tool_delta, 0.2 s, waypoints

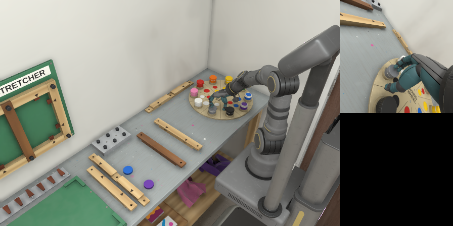R 226 962 1155, 0 100 0, -88 0 47, 47, tips 12 9 104, 18 69 105, 4 69 105. Base. Camera 1019, -1 65 76, 100 1 0

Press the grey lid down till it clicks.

R500497512500500500501t500500500i500499500m500500500 B500500500
